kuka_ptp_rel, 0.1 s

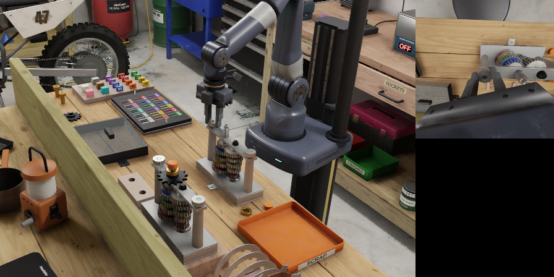R joints 4 11 105 0 64 167, 387 -23 171, 0 0 -100, -15 99 0, 31. Torso joints 514. Base. Camera 1420 1095 959, -59 -65 -49, -75 66 3

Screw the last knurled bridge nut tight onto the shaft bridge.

PTP_REL {A1 -0.03, A2 -0.01, A3 0.01, A4 -0.03, A5 -0.01, A6 -0.14}
GRIP(40.7)
